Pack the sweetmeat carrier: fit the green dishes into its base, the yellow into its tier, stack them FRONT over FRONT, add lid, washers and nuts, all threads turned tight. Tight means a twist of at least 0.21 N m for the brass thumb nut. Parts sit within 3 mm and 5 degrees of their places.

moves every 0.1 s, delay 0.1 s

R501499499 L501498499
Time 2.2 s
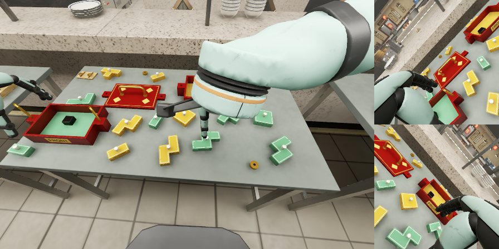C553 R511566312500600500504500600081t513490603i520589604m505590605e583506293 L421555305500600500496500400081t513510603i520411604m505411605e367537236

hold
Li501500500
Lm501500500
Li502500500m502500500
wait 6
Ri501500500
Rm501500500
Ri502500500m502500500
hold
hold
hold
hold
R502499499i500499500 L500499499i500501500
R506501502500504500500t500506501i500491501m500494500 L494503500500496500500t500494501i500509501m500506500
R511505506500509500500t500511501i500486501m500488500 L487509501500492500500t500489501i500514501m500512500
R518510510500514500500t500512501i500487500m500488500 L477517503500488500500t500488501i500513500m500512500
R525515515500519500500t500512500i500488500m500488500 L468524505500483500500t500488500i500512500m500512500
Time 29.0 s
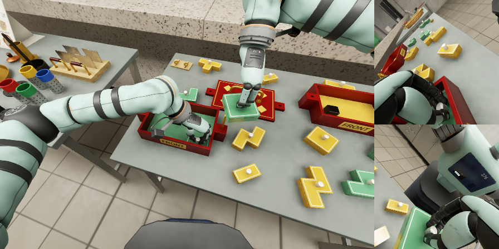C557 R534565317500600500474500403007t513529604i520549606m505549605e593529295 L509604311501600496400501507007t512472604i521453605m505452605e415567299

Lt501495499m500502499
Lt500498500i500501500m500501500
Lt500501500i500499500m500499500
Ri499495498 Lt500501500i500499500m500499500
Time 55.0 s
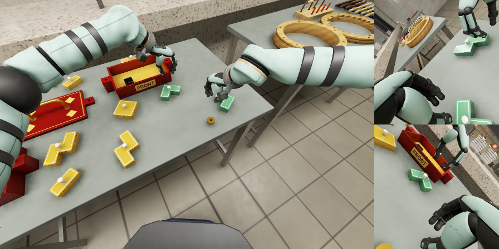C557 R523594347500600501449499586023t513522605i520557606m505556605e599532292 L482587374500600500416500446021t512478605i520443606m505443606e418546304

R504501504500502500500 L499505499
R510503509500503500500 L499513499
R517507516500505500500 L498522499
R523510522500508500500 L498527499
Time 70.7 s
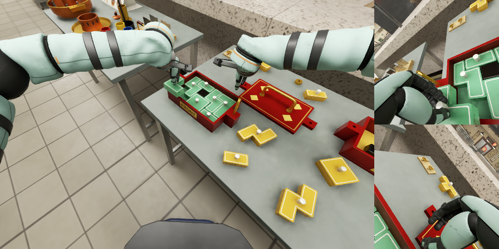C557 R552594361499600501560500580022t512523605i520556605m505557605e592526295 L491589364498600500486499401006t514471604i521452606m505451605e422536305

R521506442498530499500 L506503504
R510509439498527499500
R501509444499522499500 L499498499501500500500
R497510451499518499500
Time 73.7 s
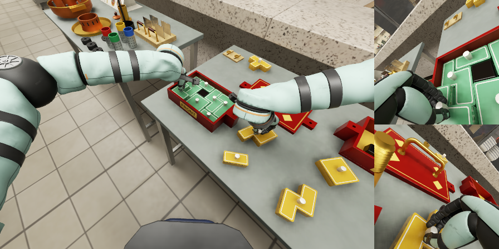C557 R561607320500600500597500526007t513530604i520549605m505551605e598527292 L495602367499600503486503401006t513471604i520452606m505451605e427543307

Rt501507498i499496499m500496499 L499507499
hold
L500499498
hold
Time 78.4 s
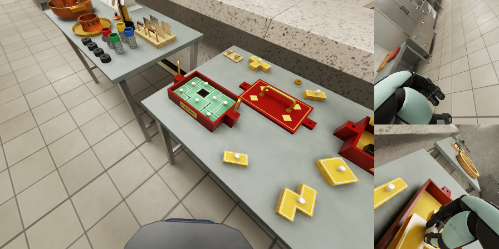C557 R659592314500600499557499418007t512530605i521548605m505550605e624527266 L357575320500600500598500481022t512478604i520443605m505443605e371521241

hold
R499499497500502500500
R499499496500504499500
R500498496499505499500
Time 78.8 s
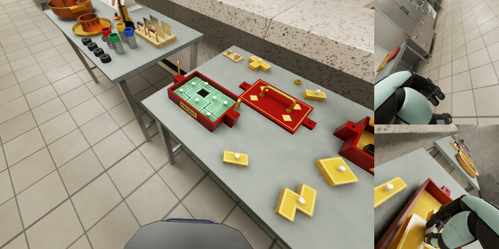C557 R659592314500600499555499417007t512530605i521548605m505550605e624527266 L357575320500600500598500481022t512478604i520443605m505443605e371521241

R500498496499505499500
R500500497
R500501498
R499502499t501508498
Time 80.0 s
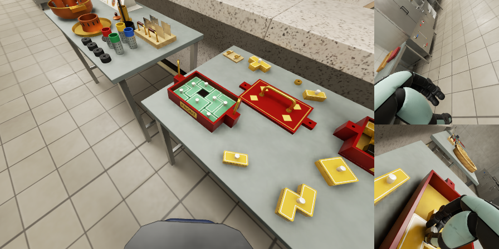C557 R659603314502600498551497414006t512530605i521548606m505551605e623533269 L357575320500600500598500481022t512478604i520443605m505443605e371521241

R499507499t502507498m500495498
hold
hold
R500499499t501506498i499498499m500497498
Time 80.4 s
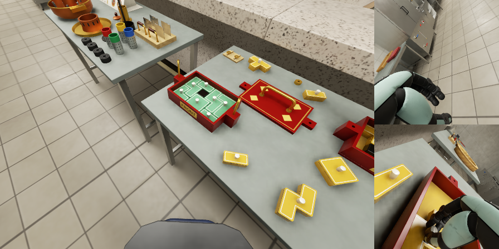C557 R659605314502600498551497414007t513530605i521548606m506550605e623534270 L357575320500600500598500481022t512478604i520443605m505443605e371521241

Rt500502500i500499500m500499500
Rt500499500i500501500m500501500
Rt500499500i500501500m500501500
Rt500498500i500502500m500502500
Rt500498500i500503500m500503500
Rt500495500i500506500m500505500
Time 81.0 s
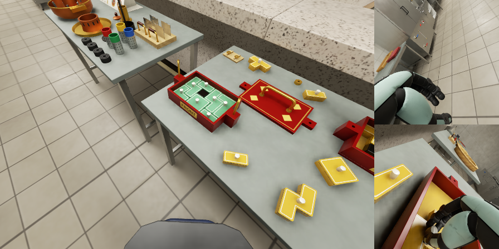C557 R659605314502600498551497414010t512528605i521550606m506552605e623534270 L357575320500600500598500481022t512478604i520443605m505443605e371521241

Ri499504500
Rm500501500
Rm500499500
hold
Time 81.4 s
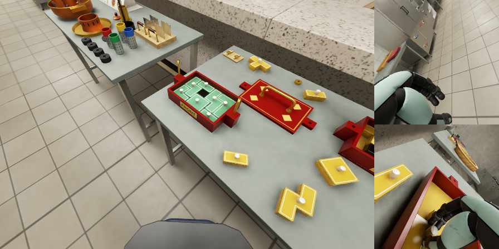C557 R659605314502600498551497414019t512524605i520555606m506556605e623534270 L357575320500600500598500481022t512478604i520443605m505443605e371521241

hold
R500497499
R499489499
R496481499
R480480496500497500500
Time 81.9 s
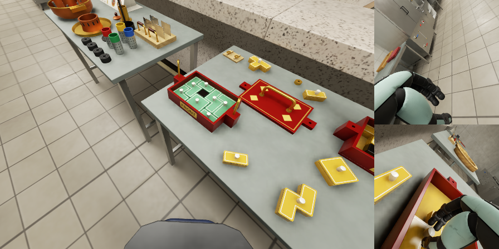C557 R658601314502600498551498414019t512524605i520555606m506555605e623531268 L357575320500600500598500481022t512478604i520443605m505443605e371521241

R462482494500494500500t500498500i500502500m500501500
R449487492500492501500
R442492491500491501500
R439495491500491501500m500501500
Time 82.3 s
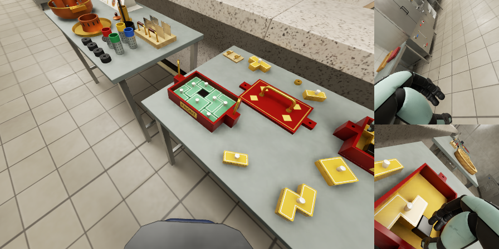C557 R641596312502600499559498419021t512522605i520556606m506556605e625525263 L357575320500600500598500481022t512478604i520443605m505443605e371521241

R438497492500491501500 L500499500
R438498492499490501500
R438499491499490502500
R438499491500491502500
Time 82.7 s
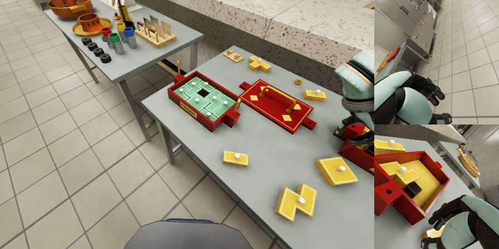C557 R614595308502600499571498429022t512522605i520557606m506557605e624523263 L357575321500600500598500481022t512478604i520443605m505443605e371521241

R438499491500491501500
R438499491499490501500
R438500492499490502500
R438500491500491502500
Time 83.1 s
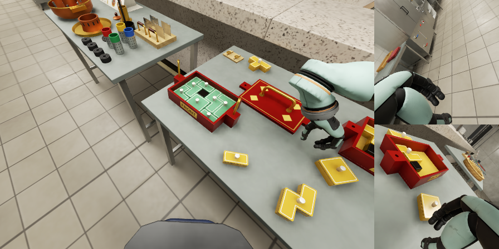C557 R587595305502600500581498441022t512522605i520557606m506557605e618523273 L357575321500600500598500481022t512478604i520443605m505443605e371521241

R439501491500491501500
R439503491500490501500
R439506491500490501500
R444510492500491501500
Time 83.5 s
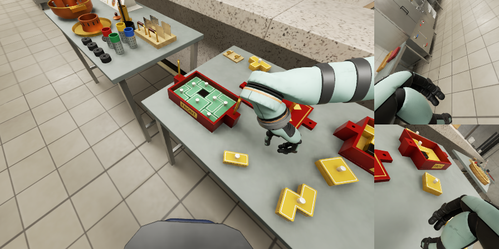C557 R560596301502600500589499454022t512522605i520557606m506557605e604526288 L357575321500600500598500481022t512478604i520443605m505443605e372521241

R451512493499492502500
R463510494499495502500
R476507495500497501500
R488503497
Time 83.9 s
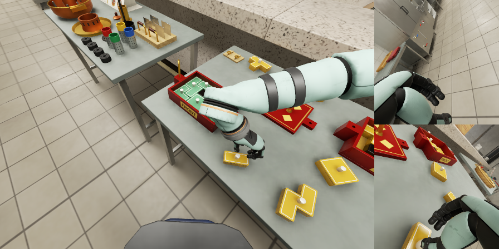C557 R541601299501600500593499463022t512522605i520557606m506557605e586532299 L358575320500600500598500481022t512478604i520443605m505443605e372521241

R497500498500499501500
hold
hold
hold
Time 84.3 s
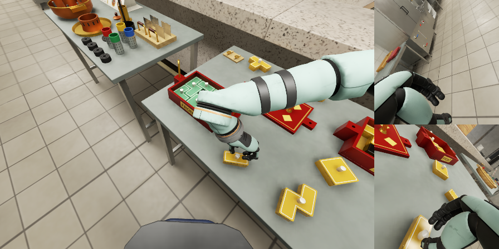C557 R539602299500600500593500464022t512522605i520557606m506557605e583533300 L358575320500600500598500481022t512478604i520443605m505443605e372521241

hold
R501499499
R502499500
hold
R501499499
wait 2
R501504498
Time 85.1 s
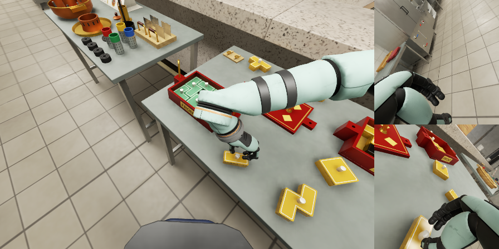C557 R539602299500600500593500464022t512522605i520557606m506557605e583533300 L358575320500600500598500481022t512478604i520443605m505443605e372521241

R501509498
R501510498
R501509499
R501505499
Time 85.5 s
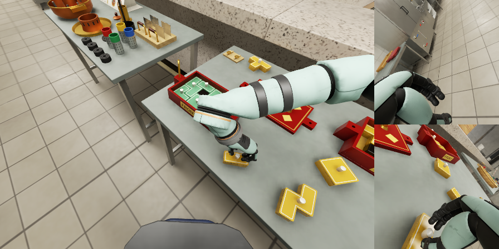C557 R539605298500600500593500464022t512522605i520557606m506557605e583536301 L358575320500600500598500481022t512478604i520443605m505443605e372521241

R501501499
hold
Rt500505500i500496500m500497500
Rt500507500i500494500m500495500
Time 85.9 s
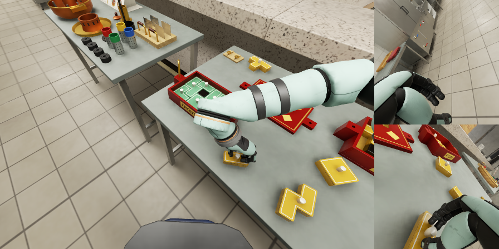C557 R539607298500600500593500464021t512523605i520556606m506556605e583537301 L358575320500600500598500481022t512478604i520443605m505443605e372521241

Ri500494500m500495500
Rt500506500i500493500m500494500
Rt500506500i500493500m500494500
Rt500501499i500498499m500494499
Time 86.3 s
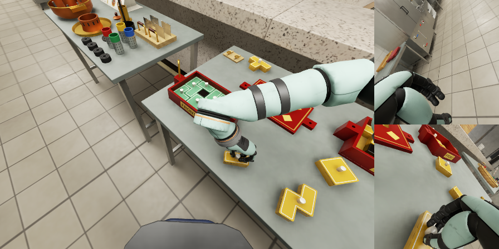C557 R539607298500600500593500464009t512529605i520550606m506550606e583537301 L358575320500600500598500481022t512478604i520443605m505443605e372521241

Rt501506498i499497499m500498499
Rt501510496i499496498m499498498
Rt501510497
Rt501508498
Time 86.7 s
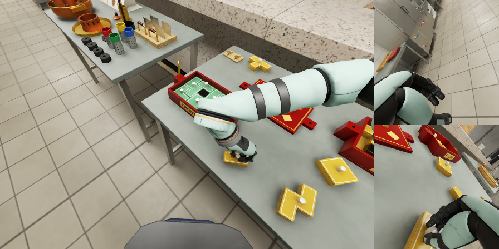C557 R539607298500600500593500464007t512529605i520548606m505550605e583537301 L358575320500600500598500481022t512478604i520443605m505443605e372521241

hold
hold
R504491499
R510483499500501501500t501508498
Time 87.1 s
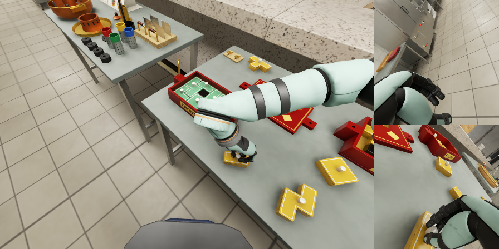C557 R539607298500600500593500464007t512530605i520548606m505550605e583537301 L358575320500600500598500481022t512478604i520443605m505443605e372521241

R525481500500504501500m500497499e526488489
R541483502500506500500e538487482
R552483502500507499500
R557482502500507499500
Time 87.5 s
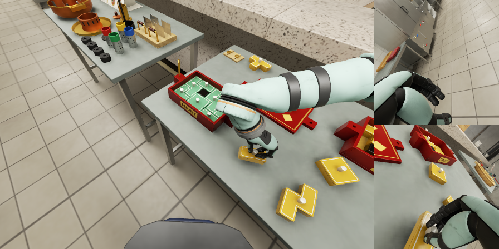C557 R553599299499600500591501458007t512530605i521548606m505550605e594531295 L358575320500600500598500481022t512478604i520443605m505443605e372521241

R558482502500507499500
R559482502500508499500
R560485503500508499500
R560488503500508499500
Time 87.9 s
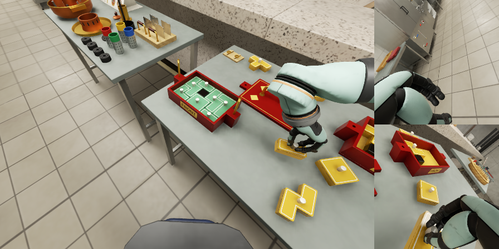C557 R578591301500600500585501448007t512530605i521548606m505550605e613522279 L357575320500600500598500481022t512478604i520443605m505443605e372521241

R561492503500508499500
R561495503500508499500
R561497503500508499500
R562498503500508499500
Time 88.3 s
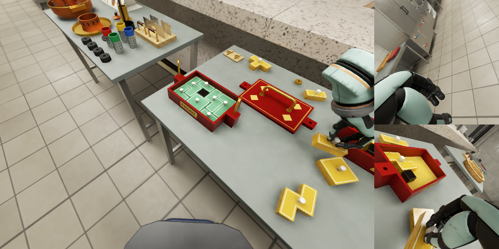C557 R604589302499600500578501437007t512530605i521548606m505550605e623519262 L357575320500600500598500481022t512478604i520443605m505443605e371521241

R562499503500508499500
R561500503500508499500
R561500503500508498500
R561501503501508498500
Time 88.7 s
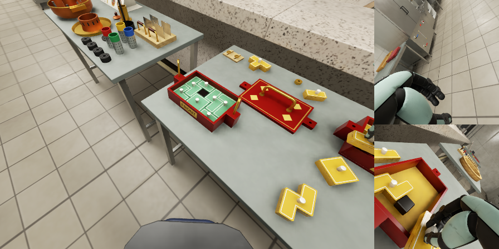C557 R635589304499600499568500427007t512530605i521548606m505550605e628521253 L357575320500600500598500481022t512478604i520443605m505443605e371521241

R561502503501508499500
R561503503500507499500
R556503503500507498500
R549503502501506498500
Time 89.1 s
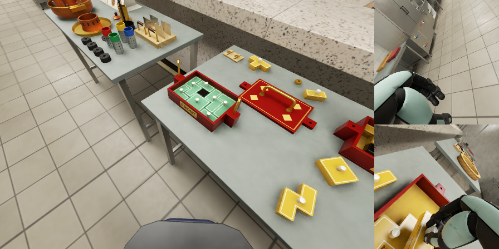C557 R658591306499600499560500420007t512530605i521548606m505550605e628523255 L357575320500600500598500481022t512478604i520443605m505443605e371521241

R537502501501504498500
R525500501500503499500
R512499501
hold
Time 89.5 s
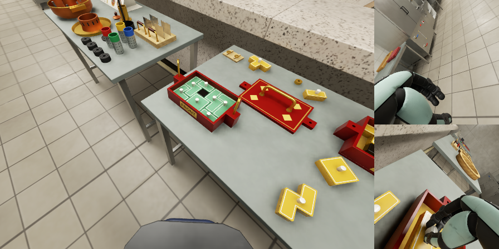C557 R672592306499600499555500416007t512530605i521548606m505550606e626528262 L357575320500600500598500481022t512478604i520443605m505443605e371521241

R500498499
R500498499501500499500
hold
hold
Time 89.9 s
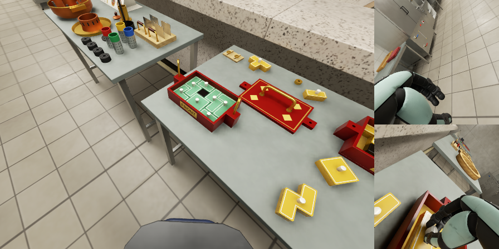C557 R673592306500600500555500416007t512530605i521548606m505550606e626528262 L357575320500600500598500481022t512478604i520443605m505443605e371521241

hold
Ri499495498m500496498
R499498499
R498498499
hold
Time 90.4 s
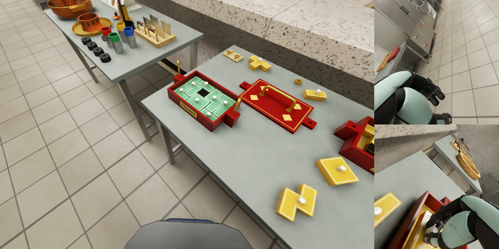C557 R672592307500600500555500416006t512530605i521548605m505550605e626528262 L357575320500600500598500481022t512478604i520443605m505443605e371521241

hold
R499498497
R498498496
hold
R499500498
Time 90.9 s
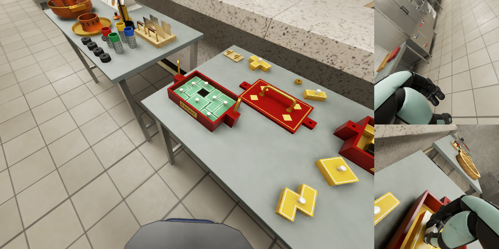C557 R672592306500600500555500416006t512530605i521548605m505550605e627528261 L357575320500600500598500481022t512478604i520443605m505443605e371521241

R500503498
R500505499
R501507499
R502509500
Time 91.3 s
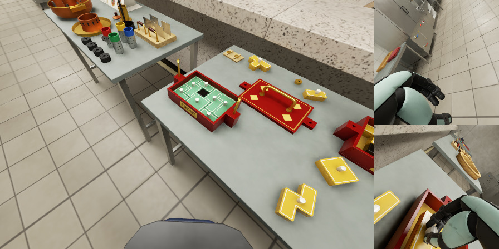C557 R672594306500600500555500416006t512530605i521548605m505550605e627528261 L357575320500600500598500481022t512478604i520443605m505443605e371521241

R501511500
R499512499
R500512499
R500512499
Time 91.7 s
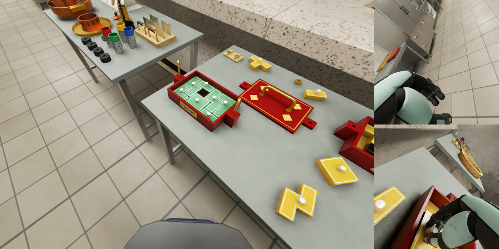C557 R672599306500600500555500416006t512530605i521548605m505550605e626531263 L357575320500600500598500481022t512478604i520443605m505443605e371521241

R499509499
R499506499
R499503499
hold
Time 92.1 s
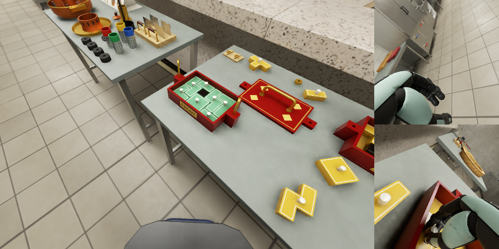C557 R672605306500600500555500416006t512530605i521548605m505550605e626534264 L357575320500600500598500481022t512478604i520443605m505443605e371521241

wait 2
Rt501504499i499498500m500498500
Rt500501500i500500501m500499500
Rt500499500i500501500m500501500
R500499499t500498500i500501499m500502499
Rt500498500i500502499m500503500
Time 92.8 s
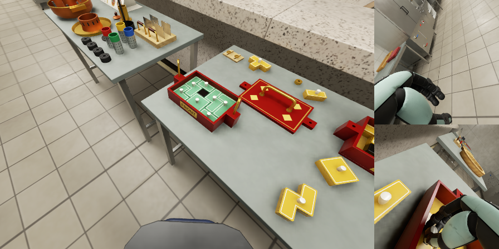C557 R672605306500600500555500416009t512528605i521549606m505551605e626534264 L357575320500600500598500481022t512478604i520443605m505443605e371521241

Rt500497500i500503500m500503500
Rt500495499i500505500m500504500
Rt501497499m500502500
Ri499503500
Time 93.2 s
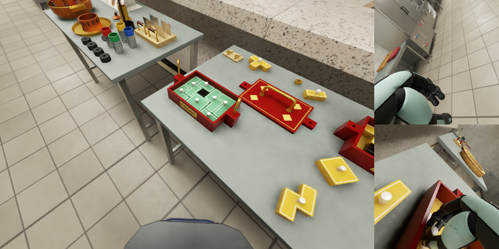C557 R672605306500600500555500416017t512525605i521553605m505555605e626534264 L357575320500600500598500481022t512478604i520443605m505443605e371521241

hold
hold
R500498499
R500494499
R499488499
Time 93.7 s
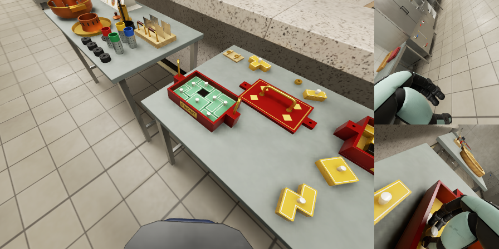C557 R672605306500600500555500416019t513524604i520555605m505555605e626534264 L357575320500600500598500481022t512478604i520443605m505443605e371521241

R493482499
R484478499500499500500
R474479500t500498500i500502500m500502500
R466485500500498500500
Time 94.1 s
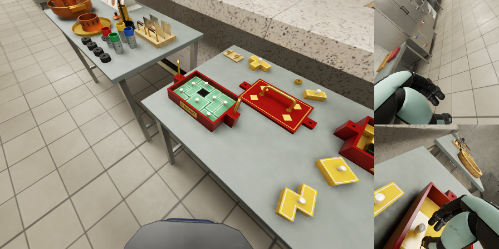C557 R668597306500600500555500417019t513524604i520555605m505555605e627529261 L357575320500600500598500481022t512478604i520443605m505443605e371521241

R468490500
R476493500
R485496500500500501500
hold
